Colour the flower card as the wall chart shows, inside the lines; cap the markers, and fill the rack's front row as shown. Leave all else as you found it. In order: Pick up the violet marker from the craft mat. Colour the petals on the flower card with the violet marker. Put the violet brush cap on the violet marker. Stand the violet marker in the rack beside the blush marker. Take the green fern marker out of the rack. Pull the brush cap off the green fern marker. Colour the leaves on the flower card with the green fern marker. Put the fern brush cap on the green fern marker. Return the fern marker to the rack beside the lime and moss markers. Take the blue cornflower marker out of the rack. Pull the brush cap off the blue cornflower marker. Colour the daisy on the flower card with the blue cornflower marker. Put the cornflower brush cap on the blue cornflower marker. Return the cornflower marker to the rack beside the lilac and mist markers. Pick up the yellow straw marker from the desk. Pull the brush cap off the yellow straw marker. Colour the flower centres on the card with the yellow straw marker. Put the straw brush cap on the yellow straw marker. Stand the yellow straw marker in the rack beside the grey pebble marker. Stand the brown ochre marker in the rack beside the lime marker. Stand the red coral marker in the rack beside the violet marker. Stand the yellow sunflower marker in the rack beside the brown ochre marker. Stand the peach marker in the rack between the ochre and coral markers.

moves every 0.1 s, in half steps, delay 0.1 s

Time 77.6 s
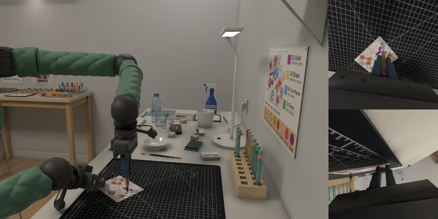C513 R446610445535555576409500542013e343586310 L470599436500600500484500401012e451516558

L500494503
L503494500
L504496499
L501500499
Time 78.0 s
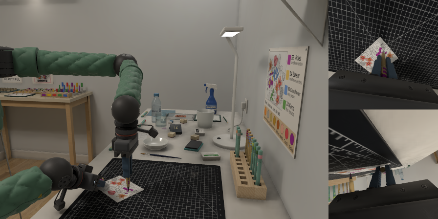C513 R446610445535555576409500542013e343586310 L471598436500600500484500401012e451516558

hold
L499500499
L499498496
L499498501
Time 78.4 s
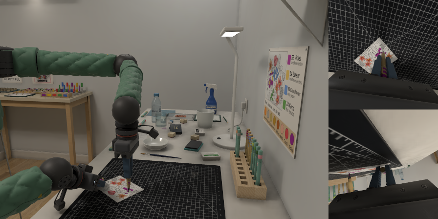C513 R446610445535555576409500542013e343586310 L471599436500600500484500401012e451516558

L500498508
hold
L497498503
L497496500
